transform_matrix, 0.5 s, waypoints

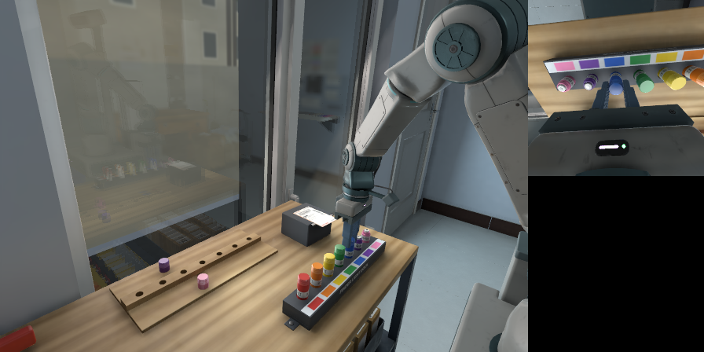R -42 -397 82, 0 0 -100, 100 0 0, 25. Base. Camera 610 -119 485, -70 -63 -33, -67 74 2
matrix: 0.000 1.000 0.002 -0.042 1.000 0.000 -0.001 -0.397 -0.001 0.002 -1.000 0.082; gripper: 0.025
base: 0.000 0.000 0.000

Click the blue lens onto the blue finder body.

matrix: 0.000 1.000 -0.002 -0.042 1.000 0.000 -0.005 -0.397 -0.005 -0.002 -1.000 0.074; gripper: 0.016
base: 0.000 0.000 -0.001
